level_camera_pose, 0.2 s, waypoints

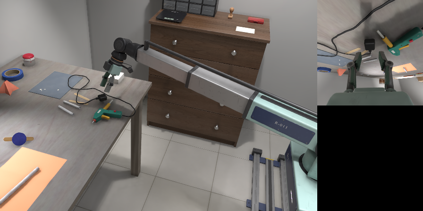R -222 762 1201, -39 90 -22, 50 0 -87, 47. Base. Camera 855, 3 58 81, 100 -6 0
R444691550461590478550500413047 B500500500

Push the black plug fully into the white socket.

R444693550460589478549500413047
